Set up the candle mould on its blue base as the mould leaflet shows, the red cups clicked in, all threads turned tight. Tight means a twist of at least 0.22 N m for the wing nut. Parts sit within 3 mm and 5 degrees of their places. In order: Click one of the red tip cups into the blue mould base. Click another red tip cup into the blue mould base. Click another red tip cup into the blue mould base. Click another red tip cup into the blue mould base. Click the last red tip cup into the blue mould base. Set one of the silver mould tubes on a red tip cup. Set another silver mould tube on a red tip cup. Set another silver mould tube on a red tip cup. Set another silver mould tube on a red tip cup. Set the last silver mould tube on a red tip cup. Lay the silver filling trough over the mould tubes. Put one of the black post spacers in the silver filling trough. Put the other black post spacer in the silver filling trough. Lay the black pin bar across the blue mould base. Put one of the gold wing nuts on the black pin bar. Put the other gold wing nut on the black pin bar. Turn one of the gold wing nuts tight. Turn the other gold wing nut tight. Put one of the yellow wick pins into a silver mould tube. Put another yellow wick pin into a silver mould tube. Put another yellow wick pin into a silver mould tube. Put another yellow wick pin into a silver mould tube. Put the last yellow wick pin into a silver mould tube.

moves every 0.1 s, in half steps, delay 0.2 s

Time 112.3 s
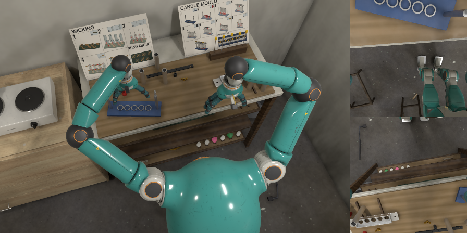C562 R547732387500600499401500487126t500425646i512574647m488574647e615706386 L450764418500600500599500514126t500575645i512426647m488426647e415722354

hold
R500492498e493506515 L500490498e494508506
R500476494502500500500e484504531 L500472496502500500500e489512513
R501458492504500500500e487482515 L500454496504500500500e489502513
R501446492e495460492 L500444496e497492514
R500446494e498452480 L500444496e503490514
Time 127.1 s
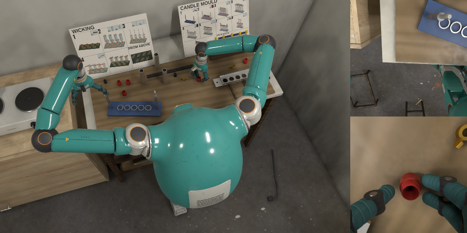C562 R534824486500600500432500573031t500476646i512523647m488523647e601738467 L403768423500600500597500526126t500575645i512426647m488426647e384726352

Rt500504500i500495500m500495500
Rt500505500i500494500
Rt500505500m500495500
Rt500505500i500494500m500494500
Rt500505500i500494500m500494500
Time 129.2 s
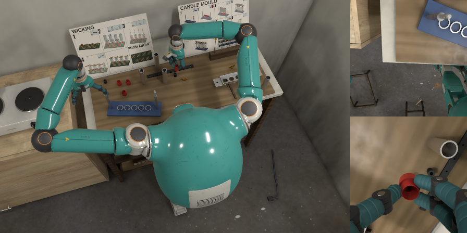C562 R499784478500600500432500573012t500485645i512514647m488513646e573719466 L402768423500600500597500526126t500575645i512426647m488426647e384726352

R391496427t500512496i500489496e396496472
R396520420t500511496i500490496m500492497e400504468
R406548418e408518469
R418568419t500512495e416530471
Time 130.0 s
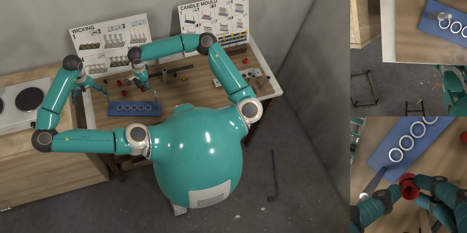C562 R458790446501600500432501573011t500485645i512514647m488513646e531721454 L402768423500600499597500526126t500575645i512426647m488426647e384726352

R498574496i500486495m500488495e490538505
R500546500t500513495i500488496m500490496e498524504
R500520502t500511496i500489496m500491497e500508502
R500508500t500510496i500490496m500492497
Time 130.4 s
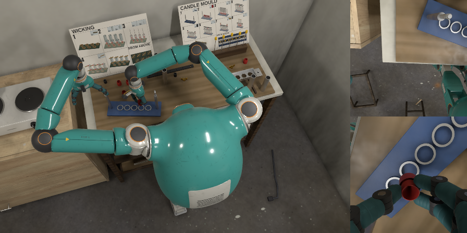C562 R453810441501600500432501573011t500485645i512514647m488513646e524732453 L402768423500600499597500526126t500575645i512426647m488426647e384726352

hold
R500498502t500511496
hold
hold
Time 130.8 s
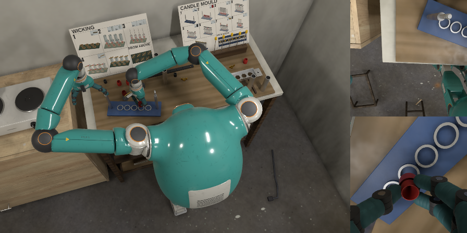C562 R453813441500600500432500573011t500485645i512514647m488513646e524733453 L402768423500600500597500526126t500575645i512426647m488426647e384726352

R500512498504500504500
R500522496506500506500
R502526496506500504500
R500522496504500502500
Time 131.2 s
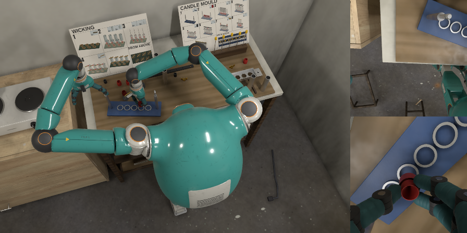C562 R453814441499600501432498573011t500485645i512514647m488513646e524733453 L402768423500600500597500526126t500575645i512426647m488426647e384726352

R500518498
R500516500
R500516500
R500516500
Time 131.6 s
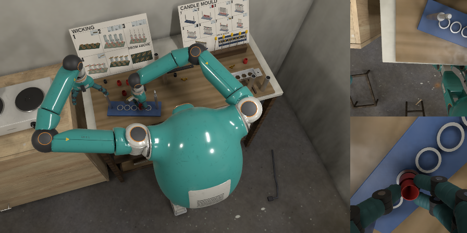C562 R453819440497600504432495573011t500485645i512514647m488513646e524735453 L402768423500600500597500526126t500575645i512426647m488426647e384726352

R500518500t500512495m500491497
R500524500t500513494i500489495m500490496
R500524500t500515493i500487495m500489495
R500520500t500516493
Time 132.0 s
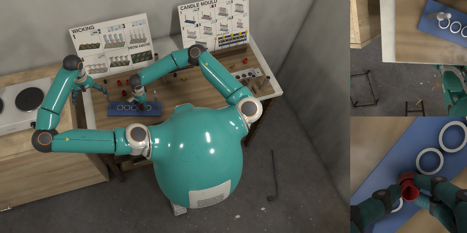C562 R453821440496600504432494573011t500485645i512514647m488512646e524736453 L403768422500600500597500526126t500575645i512426647m488426647e384726352

R500506500
R500494500
R500492500
Rt500513495i500488496m500490497
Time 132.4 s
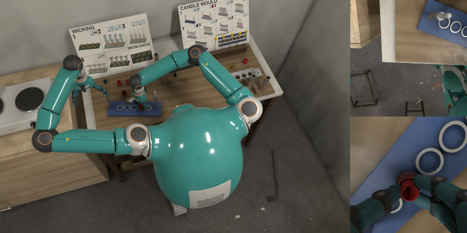C562 R453821440496600504432495573011t500485644i512513646m488513646e524736453 L403768423500600499597500526126t500575645i512426647m488426647e384726352

Rt500515494i500487495m500489496
R500494500m500488496
Rt500512495i500490496m500491496
Rt500504499i500497499m500497499
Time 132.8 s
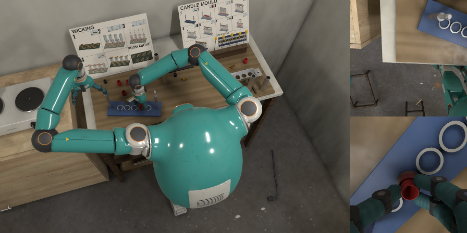C562 R453820440497600504432495573011t500485645i512514647m488512646e524736454 L402768423500600500597500526126t500575645i512426647m488426647e384726352

Rt500499500i500501500m500501500
Rt500498500i500502500m500503500
Rt500497500i500503500m500504500
Rt500496499i500504499m500504499
Rt500493500i500508500m500508500
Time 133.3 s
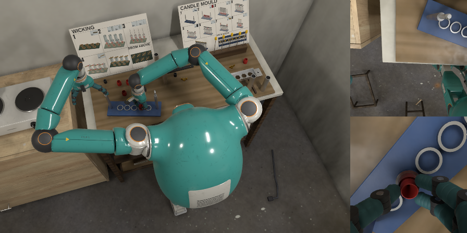C562 R453820440497600504432495573016t500482646i512516647m488514647e524736453 L403768423500600500597500526126t500575645i512426647m488426647e384726352

Rt500495500i500507500
Ri500505500
Rm500503500
Rt500499500
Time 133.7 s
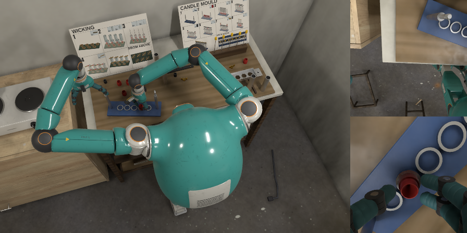C562 R453820440497600504432495573028t500476645i512522647m488521647e524736453 L402768423500600500597500526126t500575645i512426647m488426647e384726352

hold
R500498500
R500484500
R500462500e504472494
R500430500
R500404498
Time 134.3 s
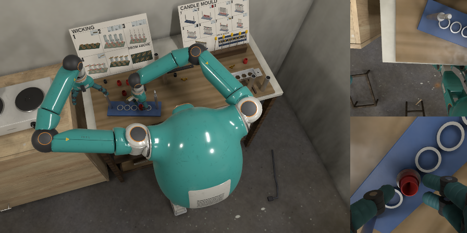C562 R453817440497600504432495573031t500475645i512524647m488523647e524735454 L402768423500600500597500526126t500575645i512426647m488426647e384726352

R504390500
R508382503500502500500e521438490
R529384514500508500500e540434497
R556394528498516500500e563438509
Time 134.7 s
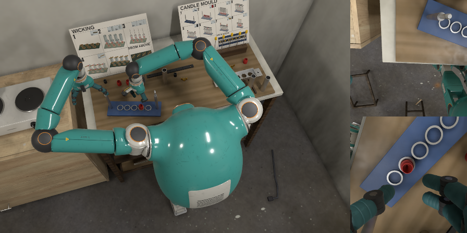C562 R454796441496600504432495573031t500475645i512524647m488523647e527725452 L402768423500600500597500526126t500575645i512426647m488426647e384726352

R587420543498522500500
R606446554498526500500
R616476559498528498500
R616494561498528498500e614490527
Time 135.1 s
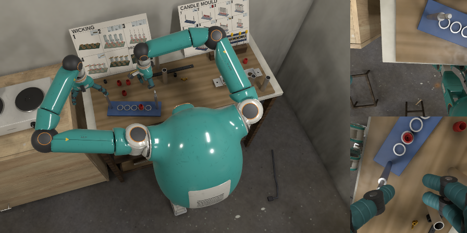C562 R468776448496600504442495581031t500475645i512524647m488523647e541711454 L402768422500600500597500526126t500575645i512426647m488426647e384726352

R618502561498530500500e615492517
R618500559498530500500e615500511
R618498559498528498500e612504503
R618502559498528498500e605506494
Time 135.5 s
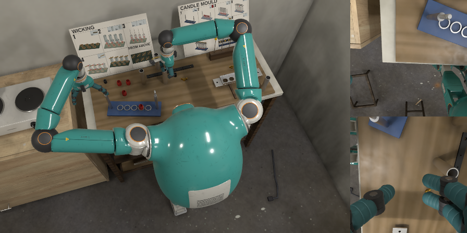C562 R493774461497600503461496592031t500475645i512524647m488523647e567708460 L402768423500600500597500526126t500575645i512426647m488426647e384726352

R616500559498530500500
R616500559498530500500
R618502561498530498500
R618500561498528498500e584516472
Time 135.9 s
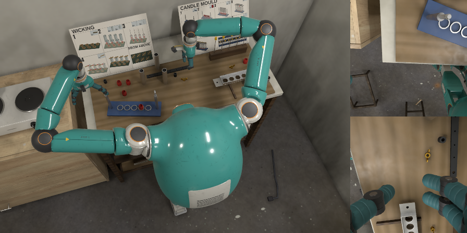C562 R519774474497600502482497598031t500475645i512524647m488523647e591710459 L402768423500600500597500526126t500575645i512426647m488426647e384726352

R616500559498528498500e577516470
R616500559498528498500e569518469
R618502559500530498500e563516467
R616508559500530500500e555516468
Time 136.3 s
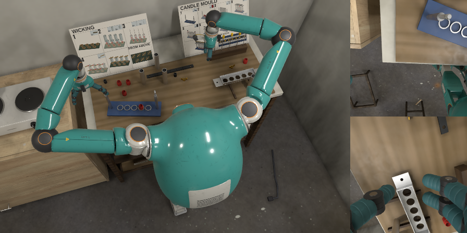C562 R545774487498600501504499600031t500475645i512524647m488523647e611714454 L402768423500600500597500526126t500575645i512426647m488426647e384726352

R614530559498528500500e544524477
R610550557498526498500
R602568554500526498500
R596582550500524498500
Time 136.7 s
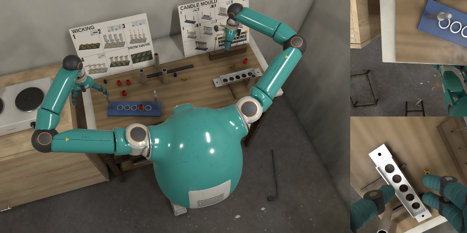C562 R570778500499600500526500597031t500475645i512524647m488523647e623719447 L403768422500600500597500526126t500575645i512426647m488426647e384726352

R592584549500524500500
R591586547500524500500
R581590542500520498500e501528510
R567588535502516498500
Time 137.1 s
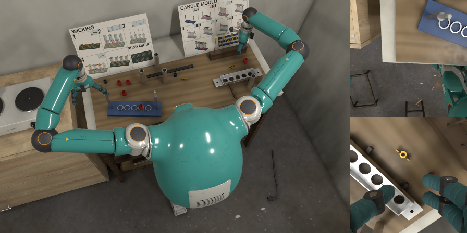C562 R591796511499600499543501590031t500475645i512524647m488523647e628726446 L402768423500600500597500526126t500575645i512426647m488426647e384726352

R540568523502512500500
R517544509
R504520502
R500506500
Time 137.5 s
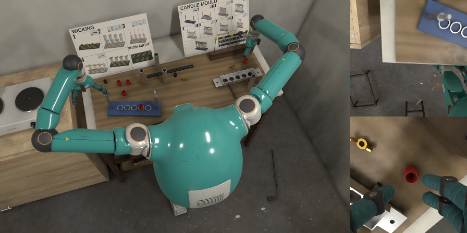C562 R604812517499600499553501585031t500475645i512524647m488523647e628733449 L403768423500600500597500526126t500575645i512426647m488426647e384726352

hold
hold
R502512498
R502524498
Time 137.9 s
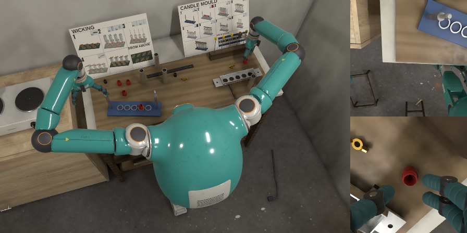C562 R604814517500600500553500585031t500475645i512524647m488523647e628734450 L402768423500600500597500526126t500575645i512426647m488426647e384726352

R502534498
R500536500
R500532500
R500526502
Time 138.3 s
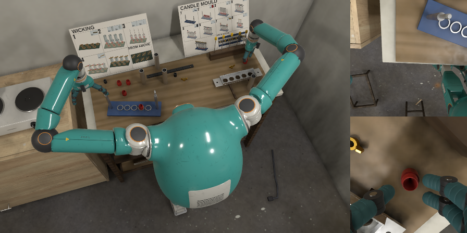C562 R604819517500600500553500585031t500475645i512524647m488523647e628735450 L402768423500600500597500526126t500575645i512426647m488426647e384726352

R500516500
hold
hold
hold
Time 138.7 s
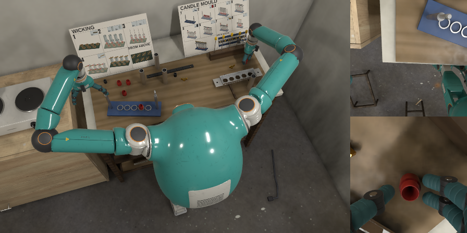C562 R604824517500600500553500585031t500475645i512524647m488523647e627738451 L403768423500600500597500526126t500575645i512426647m488426647e384726352

Rt500505500i500495500m500495500
hold
Rt500505500i500495500
Rt500505500i500495500m500495500
Rt500505500i500495500m500495500
Rt500505500i500495500m500495500
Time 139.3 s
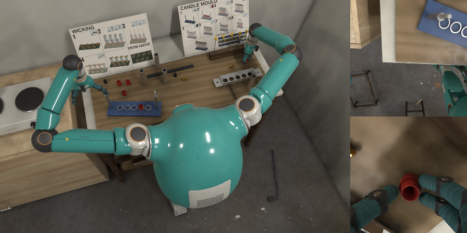C562 R604824517500600500553500585022t500480645i512519647m488519647e627738451 L402768423500600500597500526126t500575645i512426647m488426647e384726352

Rt500499500i500499500m500495500
Rt500503499i500497499m500498499
Rt500507497i500495498m500496498
Ri500495498
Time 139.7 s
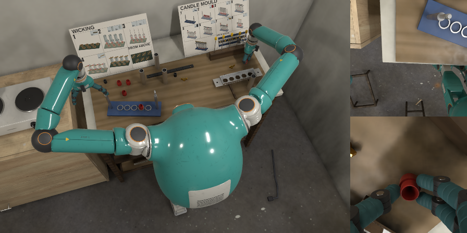C562 R604824517500600500553500585017t500482646i512517647m488515647e627738451 L402768423500600500597500526126t500575645i512426647m488426647e384726352

R500492500m500497499
R500476500i500495498
R500448500
R498416500t500506498i500494498m500497499e503464486
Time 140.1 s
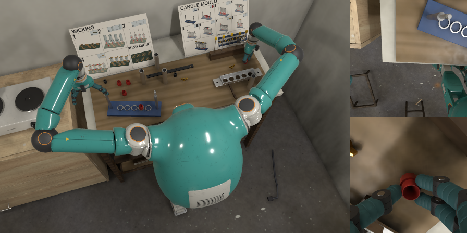C562 R604823517500600500553500585013t500485645i512516647m488514646e627738451 L402768423500600500597500526126t500575645i512426647m488426647e384726352

R484396499t500507498m500496499
R458390499i500493498
R432396499t500508497i500492497m500495498
R408410497t500509497i500491497m500494498
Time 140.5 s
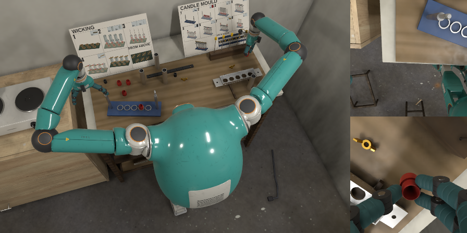C562 R602804517499600500553500585013t500485645i512516646m488514646e628731448 L403768423500600500597500526126t500575645i512426647m488426647e384726352

R390432491t500510496i500490497m500493498e456468523
R379456489t500511496e448472528
R373478484t500511495i500489496m500492497e441480534
R373494478t500512495i500488496m500491497e439486533
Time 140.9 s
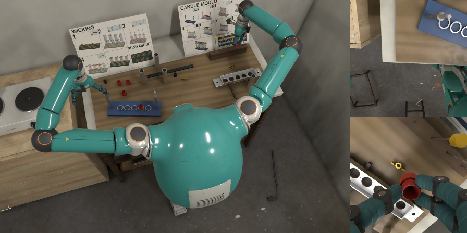C562 R581786516500600500553500585012t500486645i512515647m488514646e622724451 L403768423500600500597500526126t500575645i512426647m488426647e384726352

R376498472500500500500t500513494i500487495m500490496e439490531
R378498468e438488527
R381502461t500514494i500486495m500489496e436490525
R383498457e430488523
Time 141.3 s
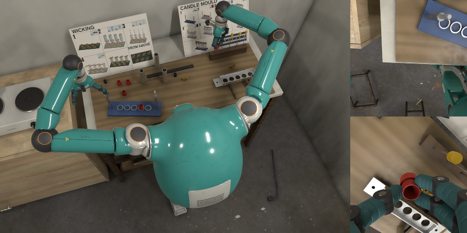C562 R553785511500600500553500585011t500486645i512515647m488513646e609721458 L403768423500600500597500526126t500575645i512426647m488426647e384726352

R385500453e432488517
R390502447e429488515
R392500441
R395498438
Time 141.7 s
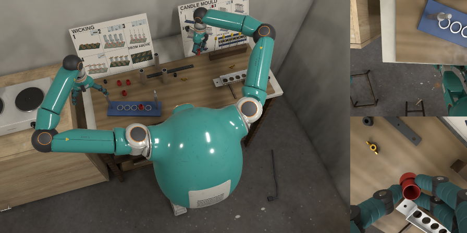C562 R528785501500600500553500585011t500486645i512515647m488513646e594718463 L402768423500600500597500526126t500575645i512426647m488426647e384726352

R397500432
R399500428e422486498
R404500422e420484492
R406500416e419488488
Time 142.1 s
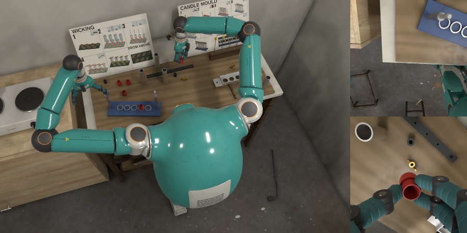C562 R505785487500600500553500585011t500486645i512515647m488513646e578716464 L402768423500600500597500526126t500575645i512426647m488426647e384726352

R406498412e419488482
R411502407e417488478
R413502401
R418500399
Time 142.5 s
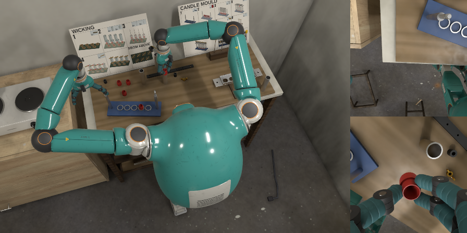C562 R484785468500600500553500585011t500486645i512515647m488513646e560713462 L403768423500600500597500526126t500575645i512426647m488426647e384726352

R425508402
R439530413
R458556441
R478580470e462532495
